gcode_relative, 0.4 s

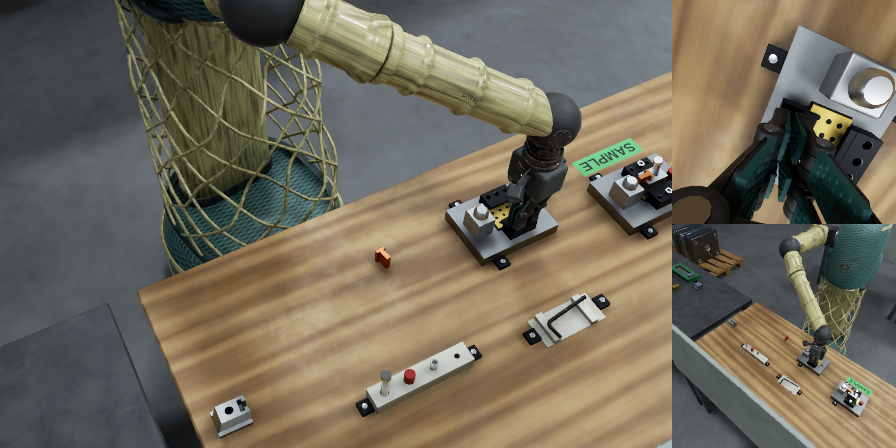R 839 91 68, 1 0 -100, -100 8 -1, 3. Base. Camera 1290 -682 1123, -48 38 -79, 62 79 0

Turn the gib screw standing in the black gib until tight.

G91 G1 X0.0 Y0.2 Z-0.3 A0.4 B0.2 C-45.4 S0.0
